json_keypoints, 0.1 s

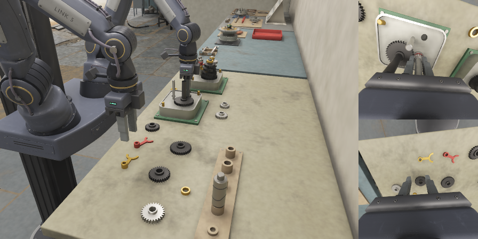R 381 -238 982, 0 1 -100, 0 100 1, 37. L 421 187 921, 0 0 -100, -15 99 0, 21. Base. Camera 679 -784 1358, -25 84 -49, 96 29 0
{"right": {"points": [380.3, -239.1, 1101.8, 380.6, -267.0, 981.7, 380.9, -209.9, 982.0]}, "left": {"points": [421.2, 186.3, 1040.9, 417.6, 206.9, 920.9, 423.7, 166.2, 920.8]}, "base": [0.0, 0.0, 0.000]}

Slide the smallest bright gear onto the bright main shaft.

{"right": {"points": [380.4, -239.1, 1101.7, 380.7, -266.9, 981.5, 381.0, -209.9, 981.8]}, "left": {"points": [421.2, 185.9, 1040.3, 416.5, 213.5, 920.3, 424.8, 158.6, 920.2]}}
